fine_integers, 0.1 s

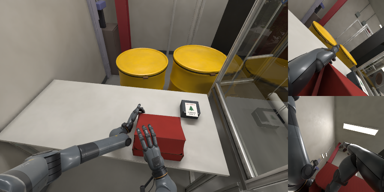R 399 50 195, 84 48 -25, 22 12 97, 96, tips 17 -37 106, 32 130 106, 6 131 107, -20 130 104. L 610 52 96, 34 -94 -9, -94 -35 6, 0, tips 67 -95 79, 27 -81 104, 6 -85 111, -16 -79 106. Base. Head 7 46. Camera 130 10 769, 69 8 -72, 12 -99 0
39945,4995,19456,10542,18077,13975,9600,1713,-3716,10600,3184,12997,10601,560,13138,10720,-2045,13030,10440,60952,5231,9646,15563,-10223,13700,0,6654,-9493,7936,2727,-8122,10449,560,-8521,11096,-1576,-7873,10558,0,0,0,1190,7999

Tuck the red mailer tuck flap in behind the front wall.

38753,4961,20140,10477,17908,14122,9600,1668,-3718,10533,3163,13001,10597,560,13099,10712,-2050,13043,10432,60877,5171,9632,15583,-10184,13687,0,6572,-9500,7932,2730,-8116,10503,560,-8524,11089,-1574,-7646,10522,1,0,-5,1186,8000
